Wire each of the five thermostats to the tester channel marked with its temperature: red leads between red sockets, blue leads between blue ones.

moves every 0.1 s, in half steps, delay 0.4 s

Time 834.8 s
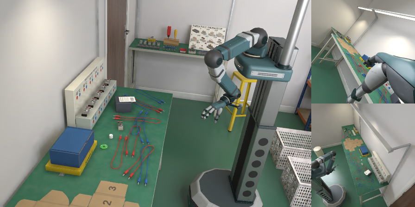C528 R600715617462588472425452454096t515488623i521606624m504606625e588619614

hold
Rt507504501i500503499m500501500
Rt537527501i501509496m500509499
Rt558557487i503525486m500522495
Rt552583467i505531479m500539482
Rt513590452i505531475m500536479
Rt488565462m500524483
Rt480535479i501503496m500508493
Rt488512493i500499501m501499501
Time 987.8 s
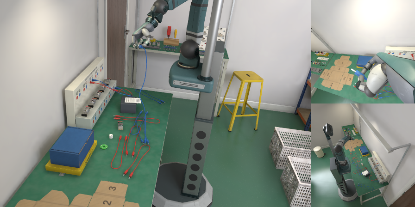C528 R491602581514566426410540519001t519533608i519553610m507546562e570542681

hold
hold
hold
hold
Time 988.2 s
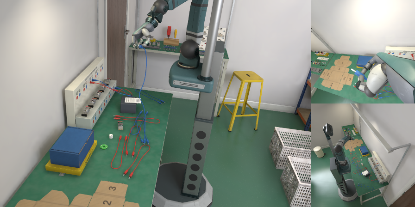C528 R491602581514566426410540519001t519533608i519553610m507546562e570542681

hold
hold
hold
hold
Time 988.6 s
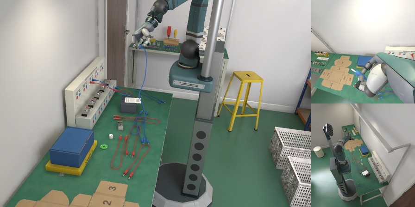C528 R491602581514566426410540519001t519533608i519553610m507546562e570542681

hold
hold
hold
hold
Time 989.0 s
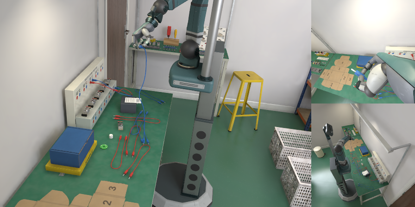C528 R491602581514566426410540519001t519533608i519553610m507546562e570542681

hold
hold
hold
hold
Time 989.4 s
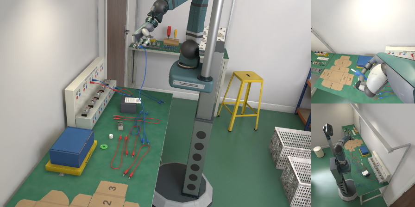C528 R491602581514566426410540519001t519533608i519553610m507546562e570542681

hold
hold
hold
hold
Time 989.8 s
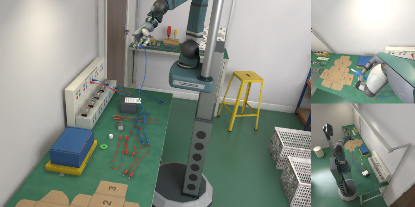C528 R491602581514566426410540519001t519533608i519553610m507546562e570542681

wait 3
R495490515507504493500
R491478531515508486500
R486470549519510481500t500513491i505482485
R482466558521512480500
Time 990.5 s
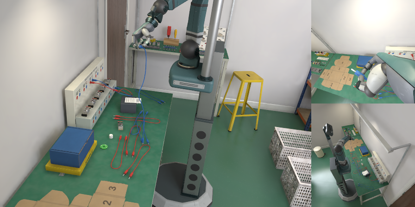C528 R491602581514566426410540519001t519533608i519553610m507546562e570542681

R477458573522516479500t500516489i505479483m500500501
R473450585521520477500t501519487i506477481
R469444599518522480500t501521485i506475478
R469440609514524482500t502524483i507474475
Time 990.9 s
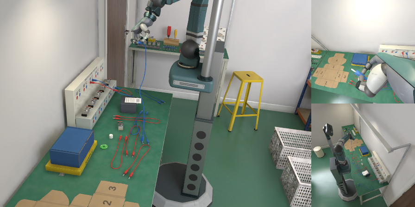C528 R489598588516572432416546528001t519533608i519553610m507546562e570542680

R472442614512526485500t502526481i507472473
R472446618509528485500t502526480
R474452622509530485500
R476458625508532483500i507472472
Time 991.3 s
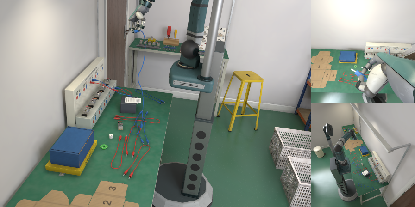C528 R484588605518577439428553546001t519533608i519553610m507546563e570541679

R481466629507534484500
R487470631504534488500
R491476633504536491500
R494480635503536493500
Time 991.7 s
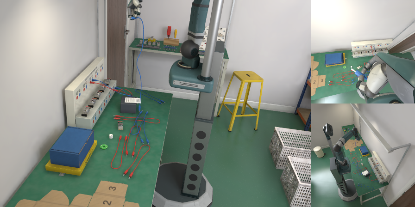C528 R480577628514580441445556562001t518534608i519553610m507546563e571541677

R499486635501538494500
R503488634501538497500
R509492636501538497500
R514494637501538497500
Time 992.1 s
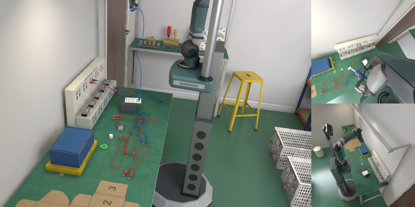C528 R477571653506581441467557575000t518534608i519553610m507546563e571541675

R520498636500540500500
R527502634502540503500
R531506634503538505500
R534512632504538507500
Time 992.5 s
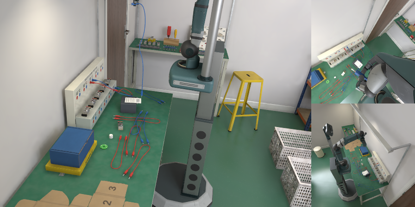C528 R477569676494581441486557581000t518534608i519553610m507546563e571541673

R532528628504536507500
R532542624506534506500
R529560616507530507500
R528570605508526509500
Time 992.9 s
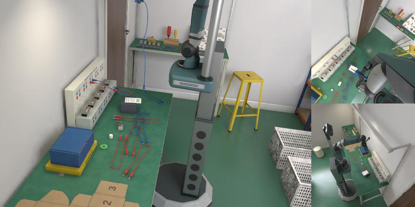C528 R482569705475581447510557582000t519534608i519553610m507546563e570541671

R525570590512520511500
R522562578515516512500
R520552563515514512500
R516542549511512510500
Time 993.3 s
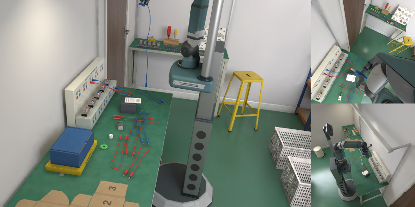C528 R487578728461581457526555579000t519534608i519553610m507546563e569541670

R510526531
R507510515504502502500
R503502505t502522484i507474476m500500499
Rt501518487i505477480m500500498
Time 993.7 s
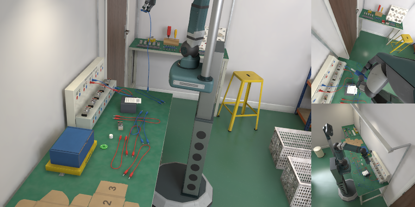C528 R489590742450581468531550581000t519534608i519553610m507546563e569541668

Rt501514490i505480484m500501497
Rt500511492i504482487m500500499
hold
hold
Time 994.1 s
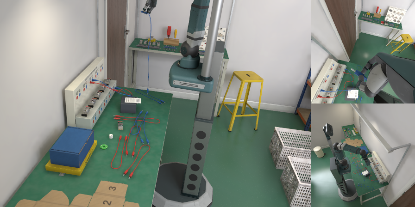C528 R490592745448581471531549581000t519534608i519553610m507546562e569542667

hold
Ri504483487m500500502
hold
hold
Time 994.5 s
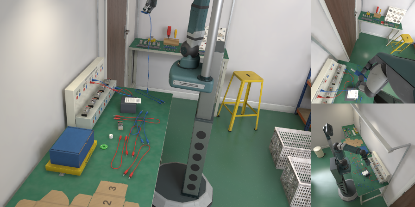C528 R490592745448581471531549581001t519533608i519553610m507546561e569542667

hold
hold
hold
hold
R483510499500498500500
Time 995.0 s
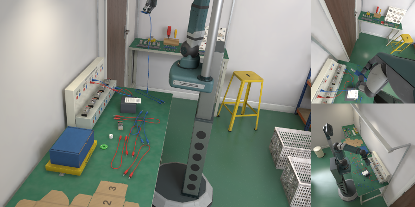C528 R490592745448581471531549581001t519533608i519553610m507546563e569542667

R466522498500494500500
R454530498500490500500
R454530498500490500500
R456528497500492500500
R460524496500492500500
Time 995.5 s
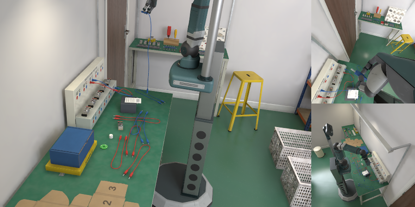C528 R489593745448581471531549581001t519533608i519553610m507546563e569541668

R475516497
hold
hold
hold
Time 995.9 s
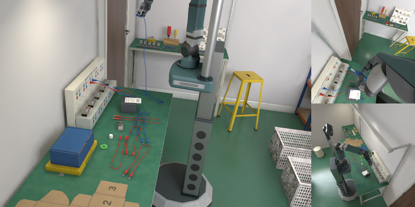C528 R481599744451581467526549583001t519533608i519553610m507546563e565541673

hold
R498500501
R498500501
hold
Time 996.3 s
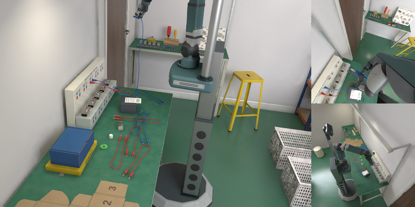C528 R477601744451581466524549584001t519533608i519553610m507546563e563541674

hold
hold
R511514507500504500500
R525532513500508500500
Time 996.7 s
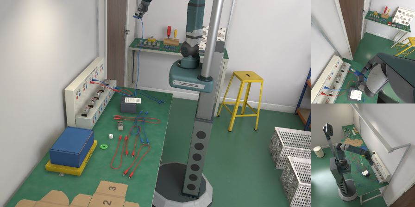C528 R477601744451581466524549584001t519533608i519553610m507546563e563541674

R536546520500510500500
R545556524500512500500
R555572532499516498500
R565586537499518498500
